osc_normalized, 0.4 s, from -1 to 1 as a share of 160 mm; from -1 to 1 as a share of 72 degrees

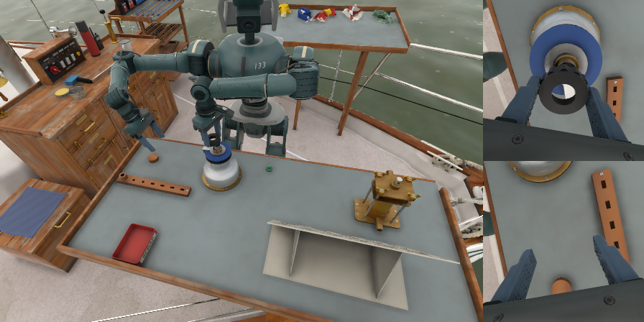R 409 -293 1060, 0 42 -91, 100 0 0, 69. L 382 -62 1097, 0 1 -100, 94 -35 0, 55. Base. Camera 997 249 1724, -63 -21 -75, -26 96 -5

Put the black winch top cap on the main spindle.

[0.000, 0.000, 0.000, 0.000, 0.000, 0.000, -0.26, 0.025, 0.052, -0.023, 0.000, 0.000, 0.000, 0.15, 0.000, 0.000, 0.000]
